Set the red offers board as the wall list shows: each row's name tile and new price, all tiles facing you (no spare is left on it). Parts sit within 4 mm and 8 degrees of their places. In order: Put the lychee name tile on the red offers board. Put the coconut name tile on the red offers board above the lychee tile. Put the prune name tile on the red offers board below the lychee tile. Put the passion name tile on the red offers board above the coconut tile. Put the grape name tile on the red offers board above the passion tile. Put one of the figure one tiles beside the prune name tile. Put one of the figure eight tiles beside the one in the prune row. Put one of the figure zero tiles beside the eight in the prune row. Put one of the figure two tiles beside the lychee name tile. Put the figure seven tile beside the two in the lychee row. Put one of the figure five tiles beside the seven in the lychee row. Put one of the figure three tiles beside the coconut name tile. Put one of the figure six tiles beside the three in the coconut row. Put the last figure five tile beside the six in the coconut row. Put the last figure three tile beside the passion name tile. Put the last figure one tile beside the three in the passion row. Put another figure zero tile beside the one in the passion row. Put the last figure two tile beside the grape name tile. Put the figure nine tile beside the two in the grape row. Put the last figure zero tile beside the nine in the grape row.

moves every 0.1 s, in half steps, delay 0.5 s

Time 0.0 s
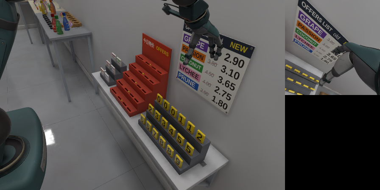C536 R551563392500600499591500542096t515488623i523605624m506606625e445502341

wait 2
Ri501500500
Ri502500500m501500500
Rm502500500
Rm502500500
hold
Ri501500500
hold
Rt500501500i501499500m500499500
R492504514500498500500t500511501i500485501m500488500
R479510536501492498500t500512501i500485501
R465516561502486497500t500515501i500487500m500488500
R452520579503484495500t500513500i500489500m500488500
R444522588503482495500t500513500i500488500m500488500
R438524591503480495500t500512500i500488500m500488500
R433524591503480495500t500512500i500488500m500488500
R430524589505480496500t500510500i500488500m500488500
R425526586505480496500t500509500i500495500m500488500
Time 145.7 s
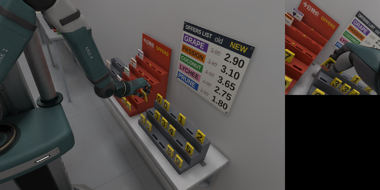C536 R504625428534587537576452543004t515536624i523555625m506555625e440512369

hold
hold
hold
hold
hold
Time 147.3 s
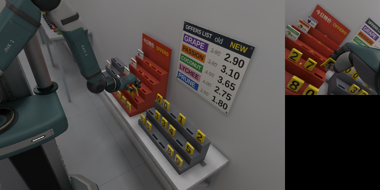C536 R494632443537584539575448542004t514536624i523555625m506556625e435518392

R495506497
R493504496
R491502495
R493502496499500502500
R499502497496500507500
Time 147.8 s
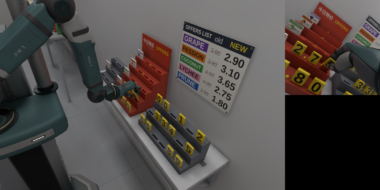C536 R494639443540582542573444540004t515536624i523555625m506556625e440526396

R505500499493502512500
R510498499490502517500
R510498499487502518500
R511500504484500519500
R511502509483498520500
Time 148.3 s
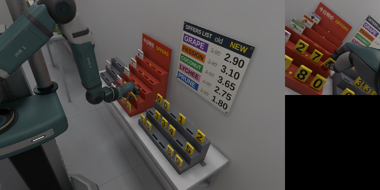C536 R493641442539582542573445540004t515536624i523554625m506556625e441527396

R510506510483496513500
R507508511487492502500
R503512511493490489500
R499512509499490481500
R498508503501494487500
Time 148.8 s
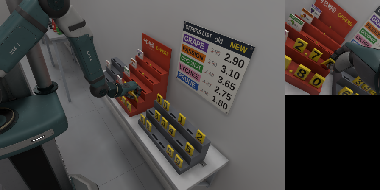C536 R495641442528590533580459544004t515536624i523554625m506556625e437522393

R499502502
hold
R499500502501500498500
hold
hold
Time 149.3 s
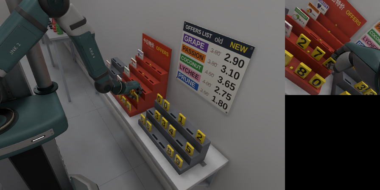C536 R496643445527593526577463552004t516536624i523555626m506555625e438523395

Rt500508498i499495498m500498500
Rt500503499i500498499m500499500
R498500499t500499500i500501500m500501500
Rt500497500i500503500m500503499
R498488499t500495500i500505500m500505500
